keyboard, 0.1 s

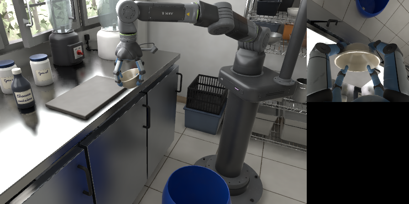R -89 370 840, -1 100 0, -63 -1 -78, 79, tips 0 -47 146, 45 0 146, 0 48 146, -50 -1 146. Camera 1297, 0 49 87, 100 -1 0

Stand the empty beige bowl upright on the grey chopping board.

> a23 w10 q2 j4 x14
